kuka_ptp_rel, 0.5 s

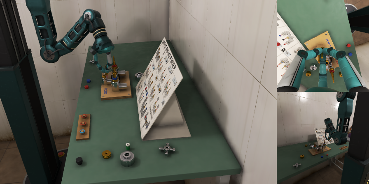R joints 1 -6 139 -32 -103 -145, 339 -64 1003, 0 -2 -100, -62 79 -1, 1, tips 0 -10 152, 6 4 152, -8 4 152. Torso joints 786. Base. Camera 519 -1222 1544, -3 86 -50, 100 0 -5

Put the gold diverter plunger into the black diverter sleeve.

PTP_REL {A1 -18.65, A2 0.12, A3 -6.56, A4 1.25, A5 5.83, A6 2.82}
GRIP(0.0)
